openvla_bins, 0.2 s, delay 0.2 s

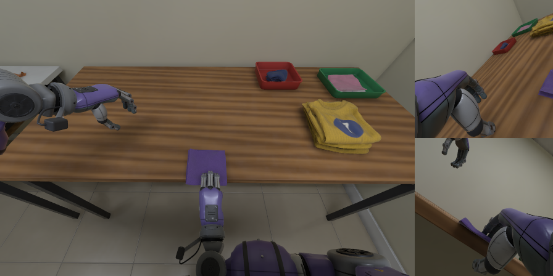R -2 157 537, 0 -24 97, 1 -97 -24, 47, tips 15 16 124, 21 79 125, 4 79 125, -13 77 122. L -241 -59 464, 12 45 88, -49 80 -35, 49, tips 15 -15 124, 21 -79 125, 3 -80 126, -13 -80 122. Base. Head 0 52. Camera 506, 0 -62 -78

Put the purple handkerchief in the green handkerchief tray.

128 127 127 128 128 128 95 128 129 128 128 127 128 128 126 128 128 126 128 128 128 128 128 128 128 131 128 128 128 128 128 128 128 128 128 128 128 128 128 128 128 128 128
